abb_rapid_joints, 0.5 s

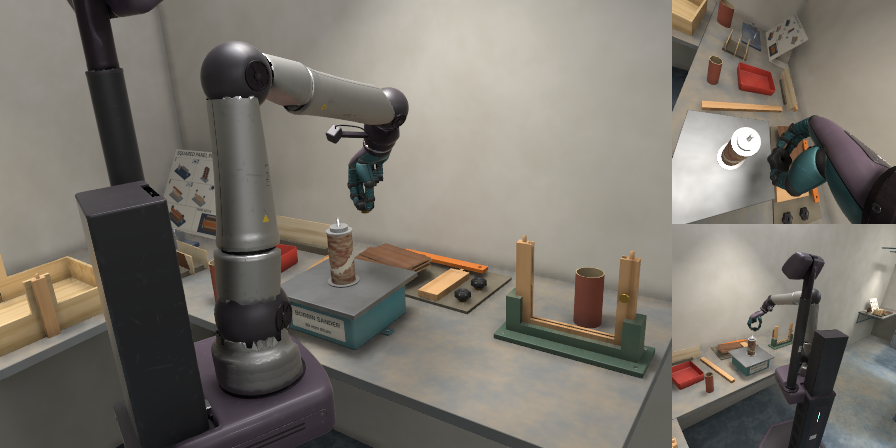R joints -37 7 -19 99 40 62 -77, 419 246 1081, -1 0 -100, 16 99 0, 30, tips 15 24 124, 24 69 125, 6 68 125, -10 42 56, -22 41 51. Torso joints 619. Base. Camera -180 -762 1427, 44 84 -32, 87 -49 -9
MoveAbsJ [-37.4,7.3,-19.0,98.5,40.1,61.9,-77.3], vmax, fine, tool0;
g_MoveTo 29.8;
Set_thumb [15.3,23.6,124.0];
Set_index [23.8,69.2,125.4];
Set_middle [6.3,67.5,124.9];
Set_ring [-10.0,41.9,56.3];
Set_little [-21.7,41.5,51.3];
Set_torso [618.8];
Set_base [0.0,0.0,0.0];

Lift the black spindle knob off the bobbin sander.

MoveAbsJ [-33.9,15.5,-16.9,111.5,53.2,39.5,-85.9], vmax, fine, tool0;
g_MoveTo 14.9;
Set_thumb [17.2,44.2,118.4];
Set_index [21.9,56.3,121.9];
Set_middle [6.1,56.9,121.0];
Set_ring [-10.5,41.4,56.8];
Set_little [-21.0,40.6,51.9];
Set_base [0.1,0.0,0.0];
